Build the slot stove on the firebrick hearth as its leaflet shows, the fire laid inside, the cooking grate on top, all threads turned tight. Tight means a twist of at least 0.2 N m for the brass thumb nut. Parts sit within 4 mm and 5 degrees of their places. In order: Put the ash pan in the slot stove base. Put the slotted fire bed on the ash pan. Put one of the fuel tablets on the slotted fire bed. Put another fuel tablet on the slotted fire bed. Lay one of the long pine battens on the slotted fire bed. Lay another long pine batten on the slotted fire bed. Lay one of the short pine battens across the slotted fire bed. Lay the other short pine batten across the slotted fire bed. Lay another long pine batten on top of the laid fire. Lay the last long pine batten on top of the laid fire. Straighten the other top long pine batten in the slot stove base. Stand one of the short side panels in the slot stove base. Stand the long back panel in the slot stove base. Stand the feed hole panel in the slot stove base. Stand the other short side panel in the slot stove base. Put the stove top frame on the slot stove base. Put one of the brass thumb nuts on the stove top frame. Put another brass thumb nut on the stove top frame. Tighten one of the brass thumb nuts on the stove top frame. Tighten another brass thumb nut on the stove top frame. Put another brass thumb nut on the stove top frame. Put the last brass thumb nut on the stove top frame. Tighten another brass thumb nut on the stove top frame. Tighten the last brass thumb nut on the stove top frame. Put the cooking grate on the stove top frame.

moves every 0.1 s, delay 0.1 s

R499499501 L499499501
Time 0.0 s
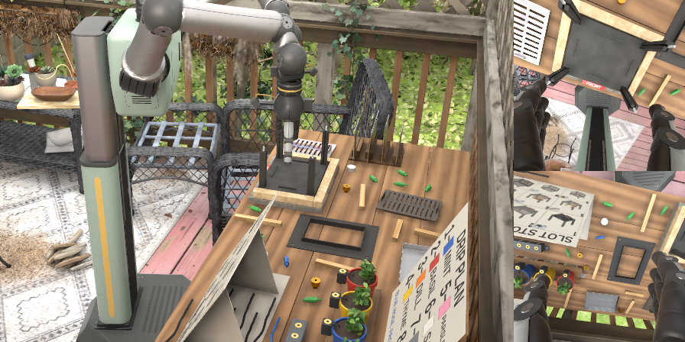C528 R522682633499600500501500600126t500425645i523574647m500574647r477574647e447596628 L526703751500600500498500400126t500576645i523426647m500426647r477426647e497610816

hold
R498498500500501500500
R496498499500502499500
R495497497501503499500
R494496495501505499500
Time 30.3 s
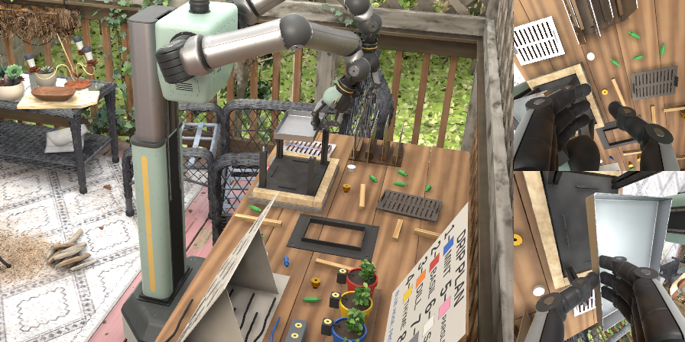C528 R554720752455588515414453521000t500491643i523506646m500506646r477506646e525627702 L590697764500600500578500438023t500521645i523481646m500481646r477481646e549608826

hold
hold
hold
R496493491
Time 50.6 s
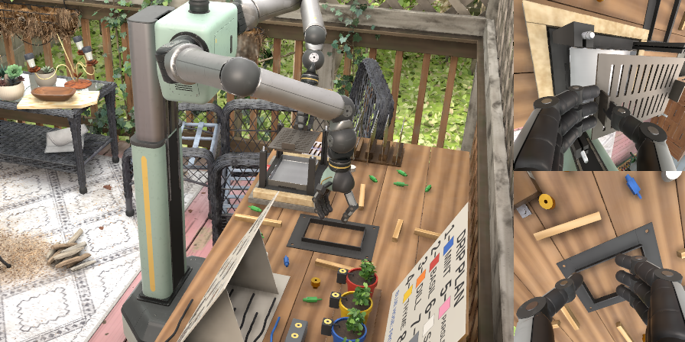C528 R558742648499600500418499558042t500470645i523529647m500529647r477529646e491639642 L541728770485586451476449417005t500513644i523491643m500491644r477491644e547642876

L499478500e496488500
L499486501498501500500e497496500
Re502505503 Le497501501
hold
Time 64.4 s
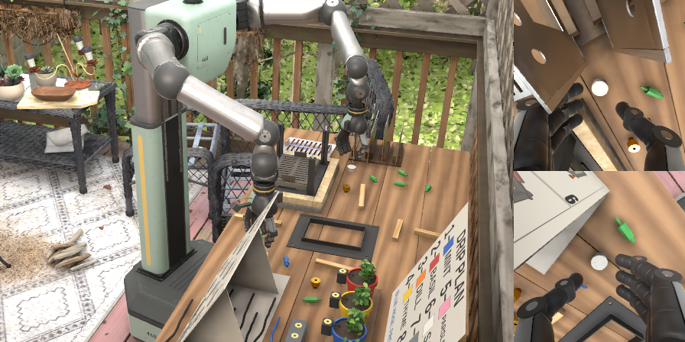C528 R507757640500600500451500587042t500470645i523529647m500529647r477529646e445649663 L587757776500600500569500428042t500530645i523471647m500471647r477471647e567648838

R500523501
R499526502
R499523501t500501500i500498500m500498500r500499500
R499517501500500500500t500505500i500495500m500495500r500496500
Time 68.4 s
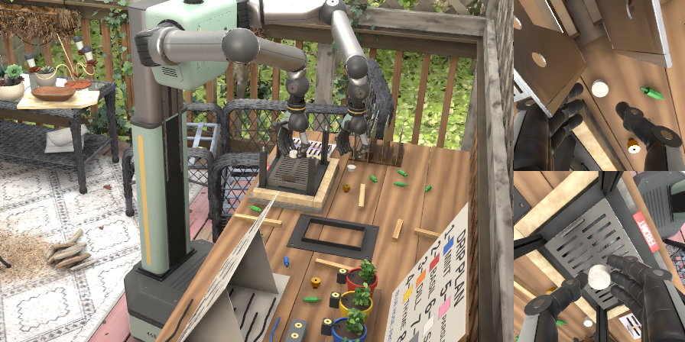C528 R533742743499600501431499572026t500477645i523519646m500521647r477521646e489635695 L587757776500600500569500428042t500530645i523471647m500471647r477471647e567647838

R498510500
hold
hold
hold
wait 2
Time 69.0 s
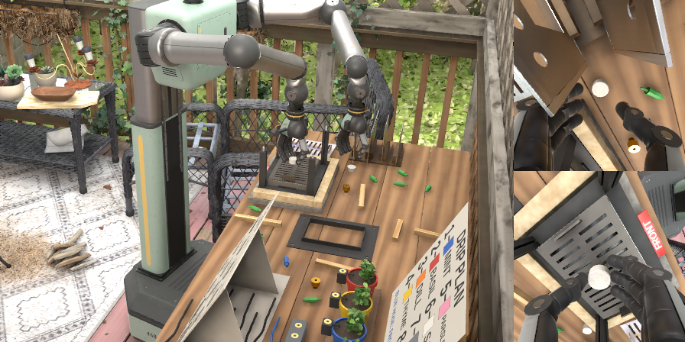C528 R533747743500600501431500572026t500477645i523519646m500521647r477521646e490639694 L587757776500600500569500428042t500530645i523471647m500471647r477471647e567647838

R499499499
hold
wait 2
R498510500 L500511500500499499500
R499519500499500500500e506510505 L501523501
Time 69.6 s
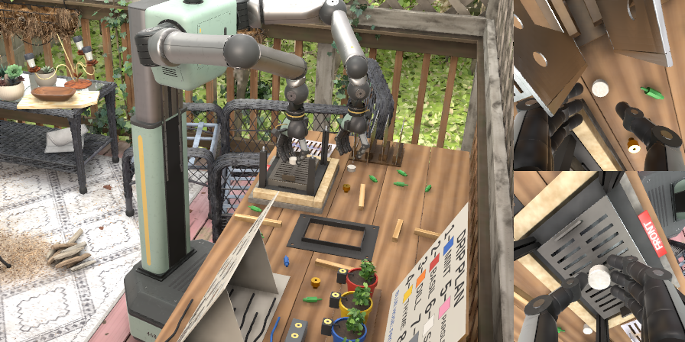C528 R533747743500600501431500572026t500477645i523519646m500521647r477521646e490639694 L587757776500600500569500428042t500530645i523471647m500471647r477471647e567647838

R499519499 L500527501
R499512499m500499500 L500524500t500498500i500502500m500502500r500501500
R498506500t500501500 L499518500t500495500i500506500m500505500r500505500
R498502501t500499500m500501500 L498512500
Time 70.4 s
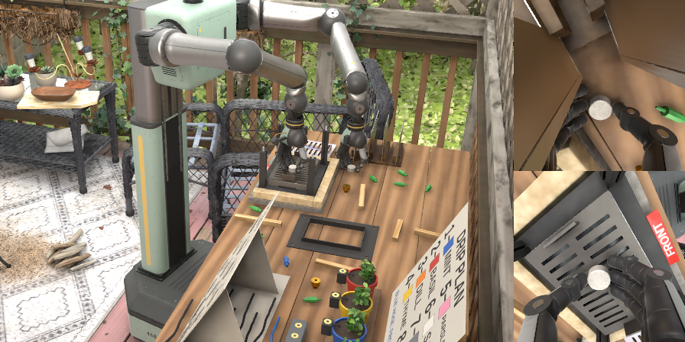C528 R533754743500600500431500572028t500476645i523519646m500522646r477522646e492644696 L588771777500600500570500428029t500524645i523477647m500478647r477478647e567656834

Rt500493500i500509500m500507500r500508500 Lt500486495i500509498m500507498r500508498
Rt500493500i500510500m500508500r500508500 Lt500488496i500507498
Rt500493500i500509500m500507501r500507501 Lt500491498m500509498
Rm500505501r500505501 Lt500494499i500501500m500508499r500501500
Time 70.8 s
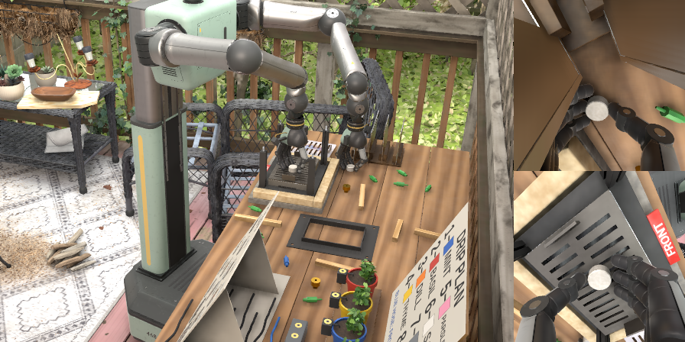C528 R533754743500600500431500572038t500471645i523527646m500527646r477528646e492644696 L588771777500600500570500428023t500518643i523485645m500477646r477484645e567656834

Rt500498500i500502501m500502501r500502501 L498497499t500498500i500499501m500506499r500498501
Rt500503499m500500501r500501500 L498483499t500499500i500498501m500505499r500496501
R498498500t500511498i500495500m500496500r500496500 L498466499t500501500i500497501m500505499r500495501
R498485500t500518495i500491498m500492498r500492498 L498452500m500504499
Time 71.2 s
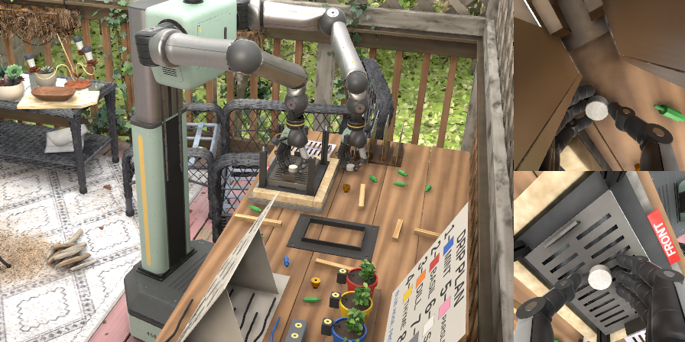C528 R533754743500600500431500572041t500470645i523530647m500528647r477529646e491643696 L588766777500600500570500428025t500519644i523484646m500477647r477482646e567652836

R498468500t500520494i500489497m500490497r500489498 L497446499t500501500r500499500
R497455498500501500500t500495502i500501501m500502501r500501501 L495446490t500501500i500498500e496468496
R496449493500503500500m500505502 L491451480e494473485
R492453480500508500500i500506502m500506502 L486465465t500499500i500499500m500504499r500501500e492483470
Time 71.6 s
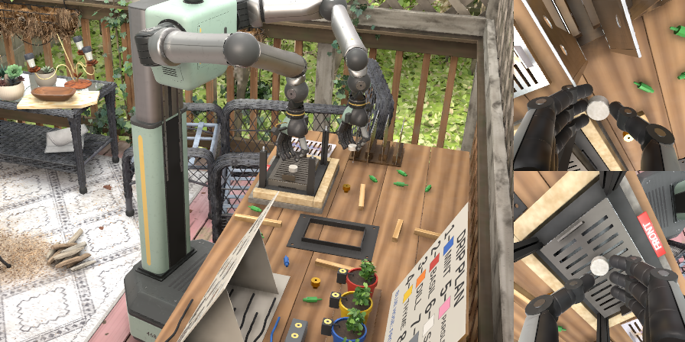C528 R533740742500600500432500573023t500482642i523523646m500523646r477523646e487633693 L587744774501600499570499429026t500522644i523482646m500478647r477480646e566639837

R488462466500514501500t500498501i500499500m500499500r500499500 L482481453t500498500e491496459
R485477455501519501500i500498500m500498500r500498500 L479493448e488502452
R482489449500521500500t500511497i500494499m500494499r500494499 L474500449
R477496450500522500500t500502500i500497500m500498500r500498500e464502472 L465503459
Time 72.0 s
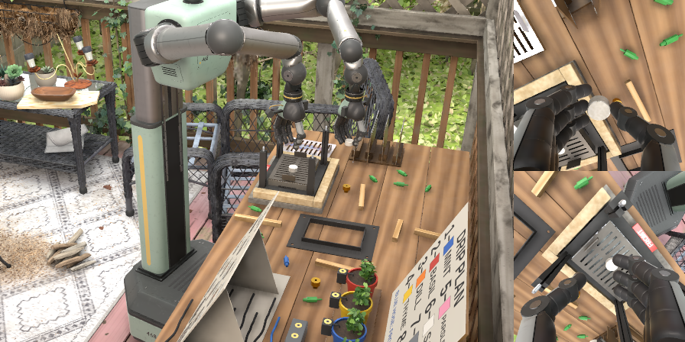C528 R529726729500600500447500585033t500475645i523525647m500525647r477525647e477627685 L581737757500600500570500429026t500522645i523482646m500479647r477481646e563637823

R473496453500523500500t500505499i500497499m500497499r500497499e461499474 L456503471
R466497458500524500500t500497501i500499500m500500501r500499500e458492479 L449503489
R461498463500524500500e456495481 L447503504499501500500
R456498469499523501500t500497501i500500501r500500501e453503480 L446503515m500502499
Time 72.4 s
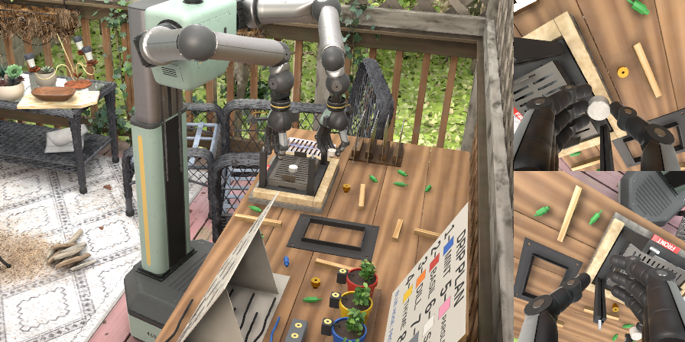C528 R515725706500600501483499599026t500479644i523522646m500522646r477522646e453626671 L560739743501600500570500428025t500522645i523482646m500479647r477481646e559639813

R452500473499523501500e451509481 L448503520
R453508477500521500500m500500499e453513485 L456507519t500499500m500502500
R457519480500519500500 L464511515
R467534485500515501500 L477515510
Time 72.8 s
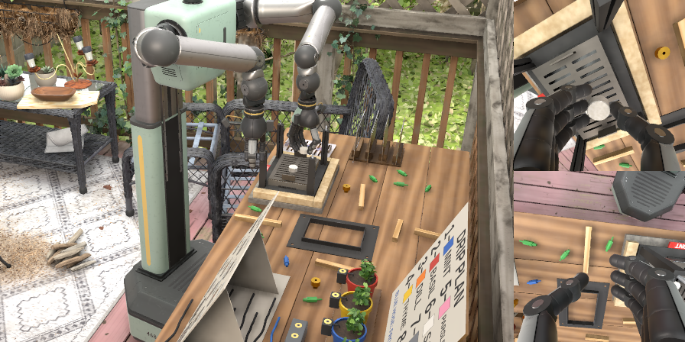C528 R495727695500600501516499599028t500477645i523522647m500522647r477522647e431631663 L539741751501600499569499428026t500522645i523482646m500478647r477481646e560641815

R481544492500509501500 L492515504
R492547497 L499511502
R498542500499501500500
R499533502e509522498 Lt500499500
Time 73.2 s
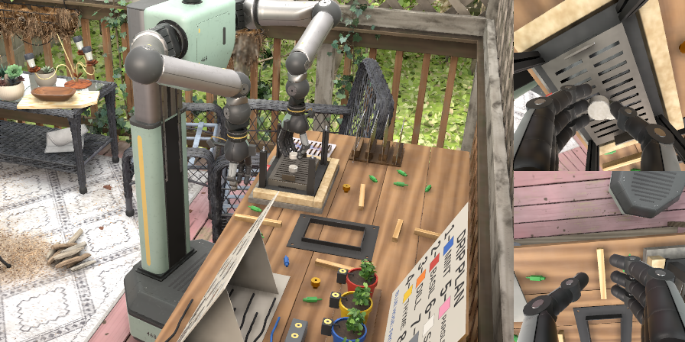C528 R488746691499600501528499596028t500477645i523522647m500522646r477522647e430642661 L535747752500600499569499428026t500522645i523482646m500479647r477481646e560644814

R499521502e506517499
R499510501
Lt500499500
hold
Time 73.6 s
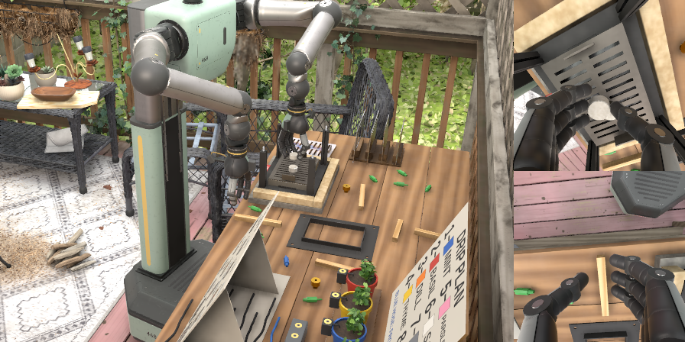C528 R487754691500600501528499596028t500477645i523522647m500522646r477522647e431646661 L535747752500600499569499428026t500522645i523482646m500479647r477481646e560644814

Li500499501
Lm500501500
Lr500499500
R499499502
R500499503
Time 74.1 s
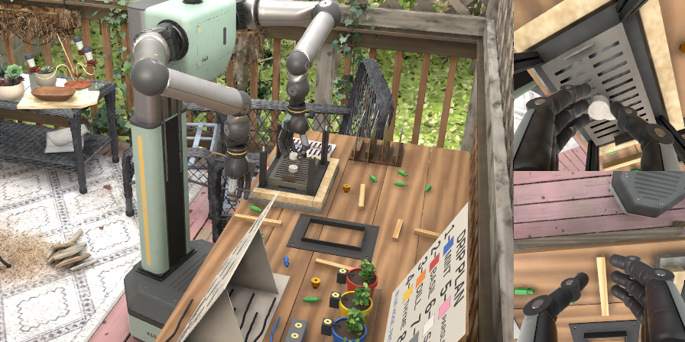C528 R487754691500600501528499596028t500477645i523522647m500522646r477522647e431646661 L535747752500600499569499428026t500523645i523480647m500478647r477481646e560644814

hold
hold
hold
R507512500 L504509504501500500500
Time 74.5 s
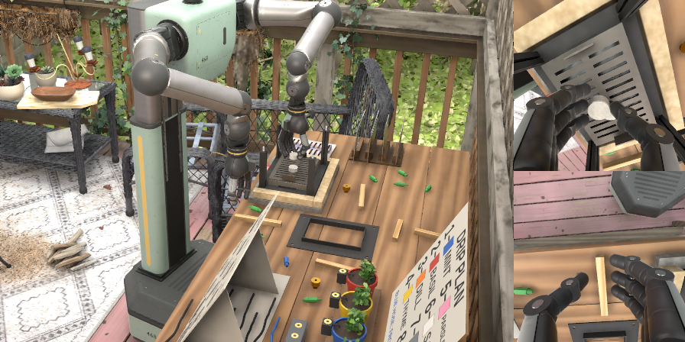C528 R488754691500600501528499596028t500477645i523522647m500522646r477522647e432646661 L535747752500600499569499428026t500522645i523480647m500478647r477480646e560644814

R514525498e517520501 L508517506
R514529498e518524502 L506517504
R510526499t500501500i500497499m500499500r500497499 L503512502
R505521500t500505500i500494499m500496500r500494499 L500507502t500499500m500501500
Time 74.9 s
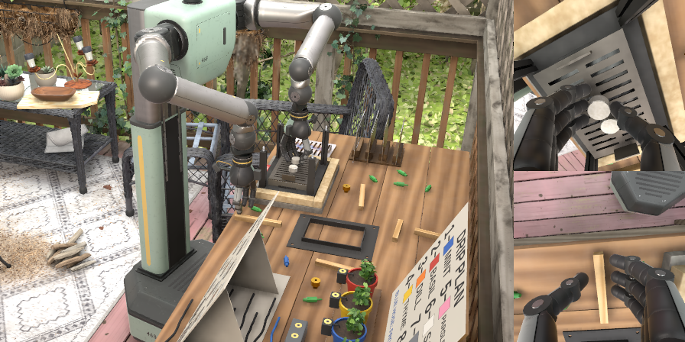C528 R492763691499600501528499596028t500477645i523522647m500522646r477522647e437653661 L538752753500600501569500428026t500522645i523480647m500478647r477480646e561647814

R501514501i500494500r500494500 L498502502t500501500m500499500
R500507502m500496500 Li500499500r500499500
R500502502t500505500i500496500m500496500r500496500 Lt500502500i500498500m500498500r500498500
Rm500496500r500497500 L500499501500499500500t500502500
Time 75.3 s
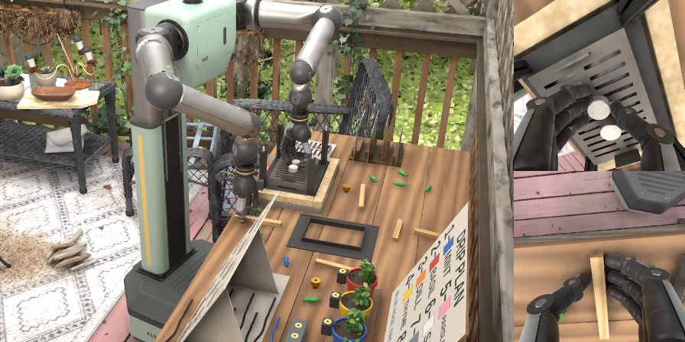C528 R494770690500600501528499596020t500481645i523516647m500518646r477516647e440656662 L537754753500600500569500428028t500523645i523480647m500477647r477480646e561649814

Rm500496500 Lt500504500i500495500m500497500r500496500
Rt500504498i500498499m500499499r500498499 Lt500505500i500494500m500496500r500494501
Rt500511495i500493497m500496498r500494497
Rt500517492i500490496m500493497r500490496 Lm500498499r500497500
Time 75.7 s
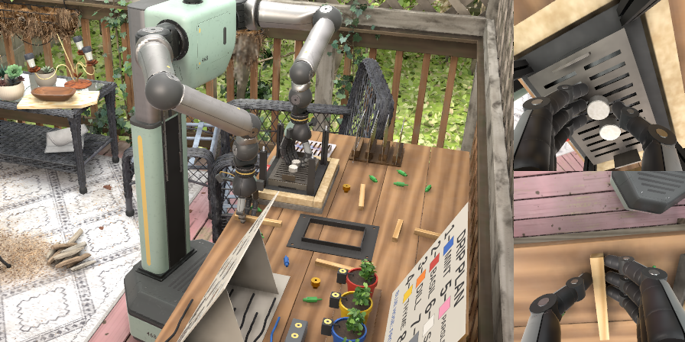C528 R494770690500600501528499596014t500483645i523515647m500515646r477515647e440656662 L538754753500600501570500428034t500526645i523476647m500475647r477476646e561649814

Rt500515493i500491497m500494498r500491497
R499496501t500516493i500490497m500493498r500490497
R499483501
R500468501 L500497502
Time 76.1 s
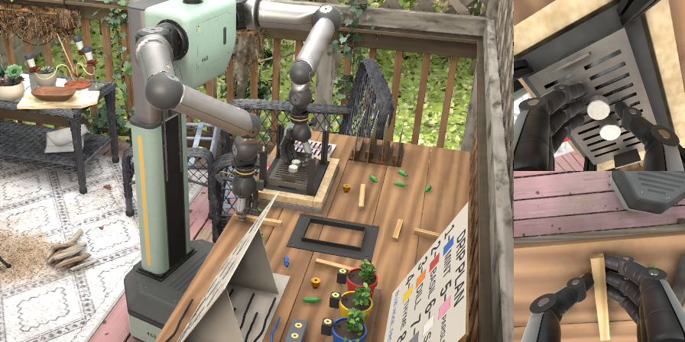C528 R493769690499600501528499596011t500485644i523514646m500514645r477514646e439655662 L538754753500600501570500428038t500529645i523473647m500473646r477473646e561649814

R500456501t500515494m500494498 L499484502
R499448502e491475500 L500470503500502500500
R499445502t500513495i500491497r500491497e491472501 L501460511500510500500e501469512
R500445502i500492497m500495498e492473502 L503457521500518500500t500497499i500502499m500501500r500501500e500456520
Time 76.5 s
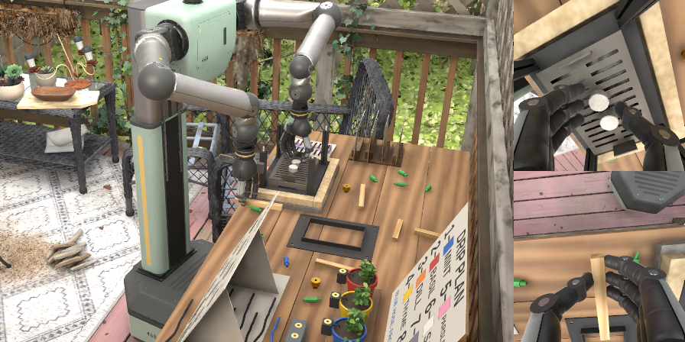C528 R494750690500600501528499596011t500485644i523513646m500514646r477514646e433645661 L538746754500600501568500426038t500529645i523473647m500473646r477473646e561641817

R501444503499499500500t500512495r500492497e495468504 L505462528500526500500t500495499i500505499m500505500r500505500e500458527
R502447506499496500500m500496499e499462507 L506472534500531500500i500504500e501471532
R508451515500487501500t500511495i500493497e508461510 L506477536500533500500i500501500m500501500r500501500
R514458526500478501500r500493497e519461514 L507478536500533500500t500489497i500505499m500504499r500504499
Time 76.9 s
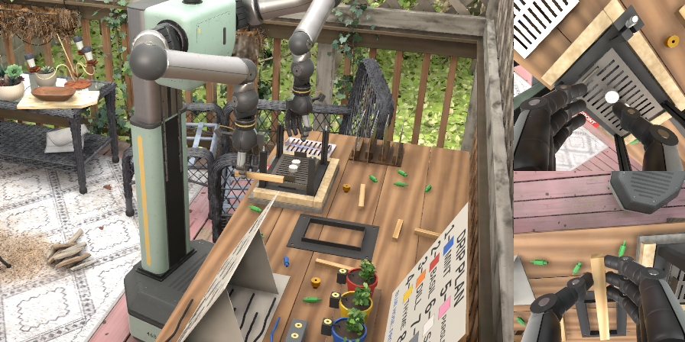C528 R494729691501600500526500597012t500485644i523513646m500514646r477514646e431634663 L539732764501600500539500408032t500526645i523477646m500476646r477477646e562628827

R518473533500472501500e529466517 L507478535501532500500t500499500i500501500m500501500r500501500
R520485537500468500500t500511496e533475517 L506477535501533500500t500493498i500504499m500505499r500505499
R520494539500466500500e536485516 L506478535500534500500t500504502i500499501m500500501r500500501
R520498538500466500500e537490516 L506479534500533501500
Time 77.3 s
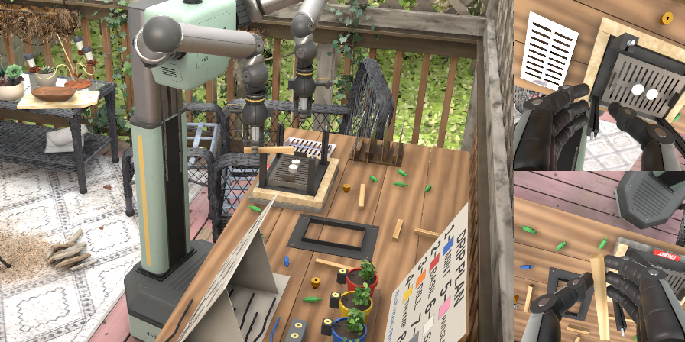C528 R501717704500600500486500599012t500485644i523514646m500514646r477514646e441620669 L542722779501600500490500400024t500520644i523479646m500479646r477479646e561620844

R519500537500467500500e536492518 L505481530501529501500
R519500538501467500500e535493519 L504483526501525500500r500499500
R519500537501467500500 L502487519500518500500t500501500
R520502537500467499500 L501491513500512500500
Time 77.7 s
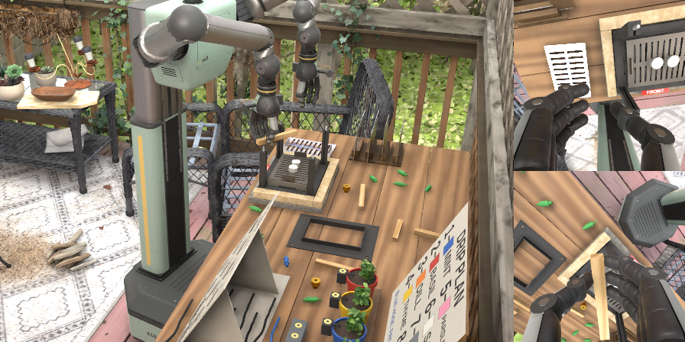C528 R510716720500600500439500579012t500485644i523514646m500514646r477514646e457615677 L545714792500600500448500414027t500523645i523478647m500478647r477479647e558615860

R520511538500466499500e538507522 L500495507501507500500
R519521536500468500500
R513535526500476500500
R507544515501486499500
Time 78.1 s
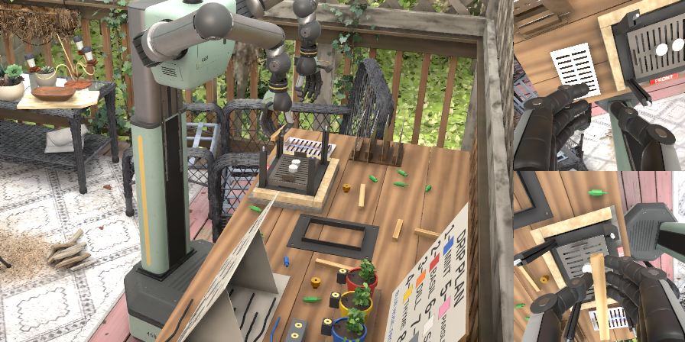C528 R519721736500600500409500540012t500485644i523514646m500514646r477514646e474617687 L546712796500600500438500421028t500524645i523478647m500478647r477478647e557614864

R502547507501493499500
R500542501
R498532500e510520502
R498521500
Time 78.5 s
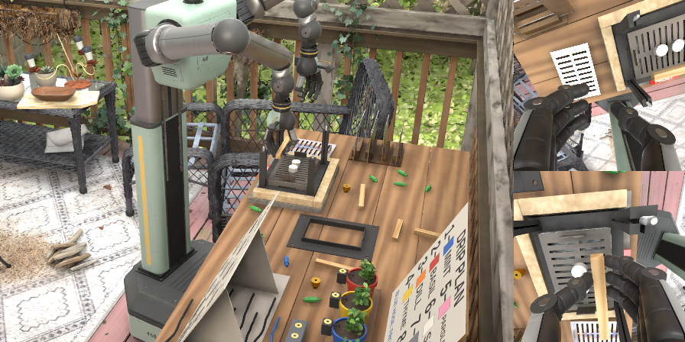C528 R521742740500600501404500528012t500485644i523514646m500514646r477514646e484631690 L546712796500600500439500421028t500524645i523478647m500478647r477478647e557614864

R499510500
R499502500
hold
hold
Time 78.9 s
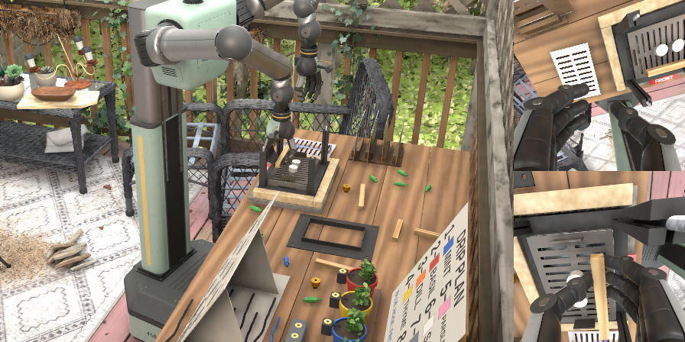C528 R521746740500600501404500528012t500485644i523514646m500514646r477514646e485633691 L546712796500600500439500421028t500524645i523478647m500478647r477478647e557614864

hold
hold
R498499499
L498500499
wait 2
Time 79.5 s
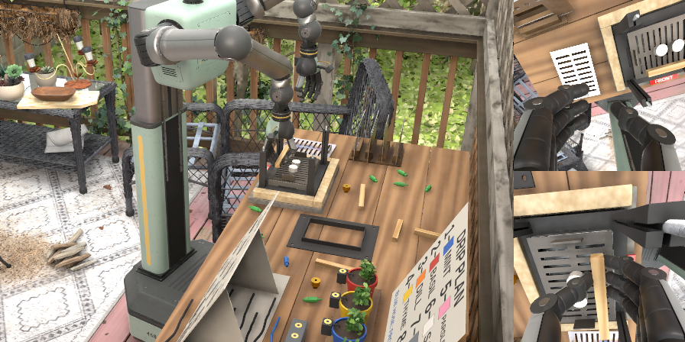C528 R521746740500600501404500528012t500485644i523514646m500514646r477514646e484632690 L545712795500600500439500421028t500524645i523478647m500478647r477478647e557614863

hold
R500510499
R501520498499499501500
R500520498
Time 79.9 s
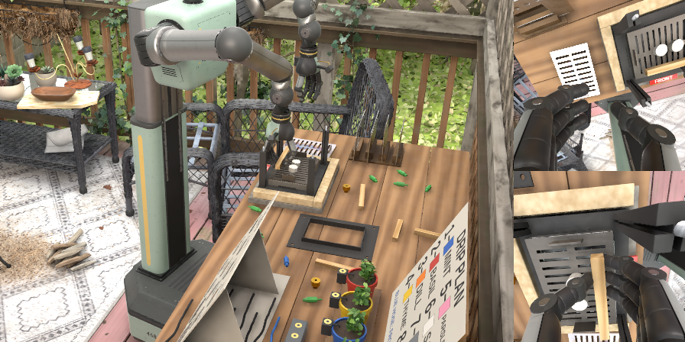C528 R522751739500600500404500527012t500485644i523514646m500514646r477514646e486636691 L545712795500600500439500421028t500524645i523478647m500478647r477478647e557614863

R500512499t500508497i500495498m500497499r500494498 L499499500
R499507500t500503499i500498499m500499499r500498499
Rt500499500i500501500m500501500r500501500
hold
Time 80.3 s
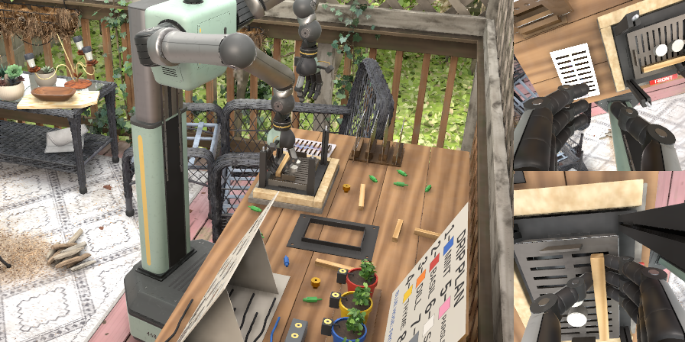C528 R522754739499600500404500527013t500484644i523514646m500515646r477514646e487638691 L545712795500600500439500421028t500524645i523478647m500478647r477478647e557614863

Rt500499500i500501500m500501500r500501500
Rt500499500i500501500m500501500r500502500
Rt500497500i500503500m500503500r500504500
Rt500496500i500504500m500503500r500505500
Rt500496500
Rt500496500i500503500m500501500r500504501
